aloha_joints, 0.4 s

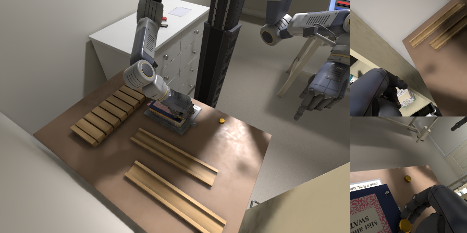R joints -27 50 -20 30 56 -83 -101, 421 152 71, -3 4 -100, -65 76 5, 18, tips 15 30 124, 24 63 125, 6 63 125, -10 40 59, -21 39 53. L joints -30 -29 97 114 58 -88 -42, 230 470 190, 0 0 -100, -99 -11 0, 63, tips 15 7 124, 15 -99 126, 6 -44 74, -10 -40 66, -21 -39 59. Torso joints 752. Base. Camera 742 383 571, -48 -38 -79, -63 77 1
[-0.528, -0.504, 1.693, 1.991, 1.016, -1.530, -0.735, 0.65, 0.015, 0.007, 0.124, 0.015, -0.099, 0.126, 0.006, -0.044, 0.074, -0.010, -0.040, 0.066, -0.021, -0.039, 0.059, -0.472, 0.871, -0.352, 0.517, 0.972, -1.450, -1.757, 0.19, 0.015, 0.030, 0.124, 0.024, 0.063, 0.125, 0.006, 0.063, 0.125, -0.010, 0.040, 0.059, -0.021, 0.039, 0.053, 0.752, 0.000, 0.000, 0.000]

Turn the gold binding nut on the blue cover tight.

[-0.525, -0.503, 1.693, 1.993, 1.017, -1.531, -0.735, 0.66, 0.015, 0.006, 0.124, 0.015, -0.100, 0.126, 0.006, -0.044, 0.074, -0.010, -0.040, 0.065, -0.022, -0.039, 0.059, -0.429, 0.737, -0.333, 0.743, 0.922, -1.371, -1.520, 0.03, 0.017, 0.041, 0.121, 0.023, 0.059, 0.124, 0.006, 0.058, 0.123, -0.010, 0.041, 0.057, -0.021, 0.040, 0.052, 0.752, 0.000, 0.000, 0.000]
